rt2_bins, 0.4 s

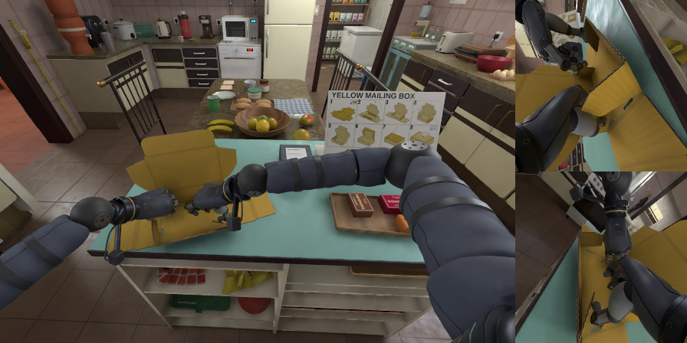R 537 -16 46, 21 9 -97, 45 88 17, 35, tips 15 13 111, 15 82 112, 6 44 74, -10 40 66, -21 39 59. L 624 104 24, 64 0 -77, -2 100 -1, 0, tips 13 -43 122, 17 -56 126, 4 -53 124, -12 -53 120, -28 -51 109. Base. Head -19 40. Camera 128 -27 537, 73 -25 -64, -32 -95 0

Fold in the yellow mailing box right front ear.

0 122 134 124 130 127 141 161 128 128 128 128 128 128 128 128 128 128 128 128 128 128 128 128 128 128 128 128 128 255 128 128 128 128 128 128 128 128 128 128 128 128 128 128 128 128 128 128 128 128
